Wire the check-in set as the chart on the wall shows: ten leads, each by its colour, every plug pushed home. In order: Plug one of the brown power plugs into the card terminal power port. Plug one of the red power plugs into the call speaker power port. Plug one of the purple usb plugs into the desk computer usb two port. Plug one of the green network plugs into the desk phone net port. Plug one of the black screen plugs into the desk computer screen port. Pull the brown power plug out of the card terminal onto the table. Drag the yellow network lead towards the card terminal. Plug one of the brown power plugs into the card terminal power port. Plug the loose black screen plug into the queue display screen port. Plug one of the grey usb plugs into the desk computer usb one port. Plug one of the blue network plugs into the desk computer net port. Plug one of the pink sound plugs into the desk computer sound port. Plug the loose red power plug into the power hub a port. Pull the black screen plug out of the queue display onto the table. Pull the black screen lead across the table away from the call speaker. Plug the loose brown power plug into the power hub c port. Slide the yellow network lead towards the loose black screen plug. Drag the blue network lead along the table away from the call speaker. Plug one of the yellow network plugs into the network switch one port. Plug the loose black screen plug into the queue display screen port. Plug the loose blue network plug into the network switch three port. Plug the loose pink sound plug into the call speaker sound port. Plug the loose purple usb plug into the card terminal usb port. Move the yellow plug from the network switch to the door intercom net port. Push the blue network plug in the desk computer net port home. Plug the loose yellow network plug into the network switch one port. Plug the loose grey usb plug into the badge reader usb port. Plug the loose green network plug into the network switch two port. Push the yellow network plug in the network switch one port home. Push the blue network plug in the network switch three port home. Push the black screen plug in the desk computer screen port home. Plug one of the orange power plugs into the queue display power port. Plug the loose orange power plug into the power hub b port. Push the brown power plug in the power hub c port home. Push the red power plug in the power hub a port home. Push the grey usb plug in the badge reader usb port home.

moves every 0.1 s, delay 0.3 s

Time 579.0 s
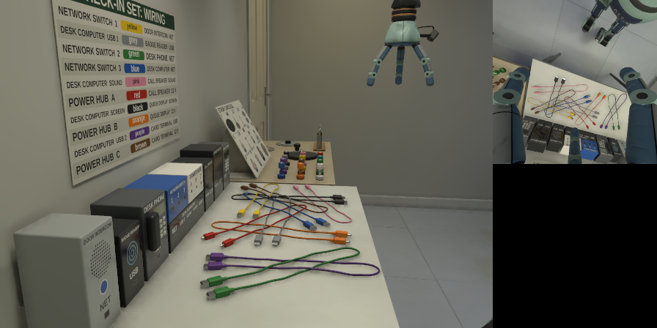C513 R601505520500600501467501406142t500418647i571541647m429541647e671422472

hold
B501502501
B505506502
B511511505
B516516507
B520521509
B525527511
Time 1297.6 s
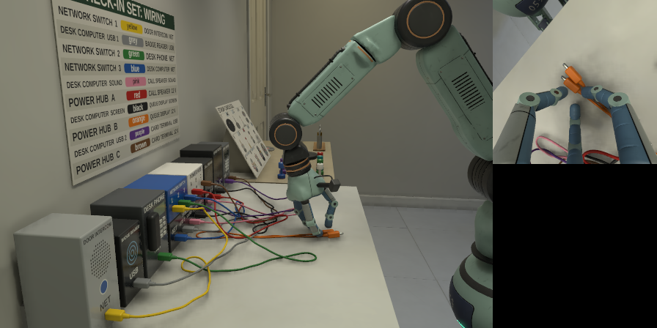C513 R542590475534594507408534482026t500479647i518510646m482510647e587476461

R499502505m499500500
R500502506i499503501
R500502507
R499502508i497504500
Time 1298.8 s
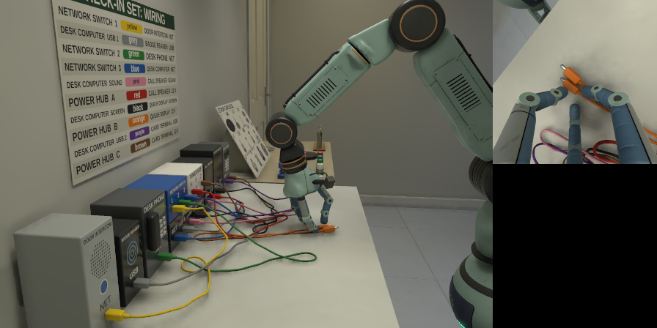C513 R540590483533594506408534482026t500479647i519509646m482510646e586477464

Ri497505501
Rm499501500
R500502500502500500500
R500501499506500500500
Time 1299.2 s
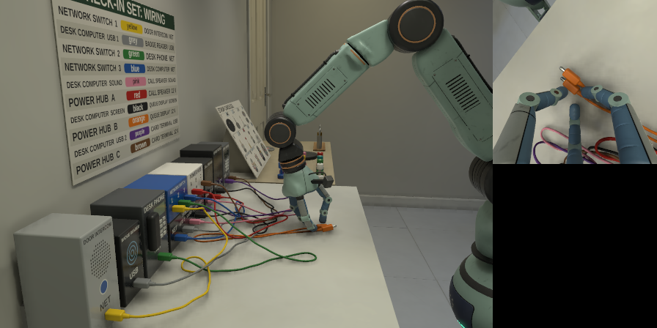C513 R540590483533594506408534482025t500479647i518510646m482510646e585477464

R501501497511500501500
R501501495515500502500m501500500
R501500494516500502500i499505501
R501500493515500502500
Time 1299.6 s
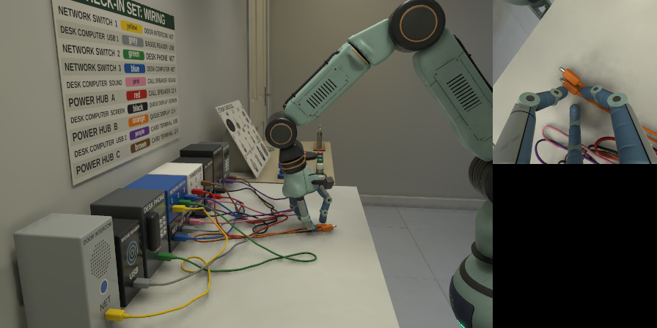C513 R540590483533593514407535484026t500479647i517510646m481511646e586477462

R501500492513500501500
R501500490508500500500i503505502
R502501490i505504502
R502501490i507503502
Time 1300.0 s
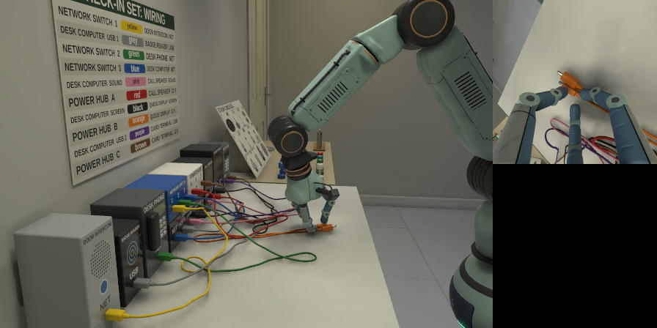C513 R540589480530589533407535492023t500479647i513511646m482511646e587476458

R502501490i508503502
R501501490i509502502
R501501491i510502503
R501501493i510502503
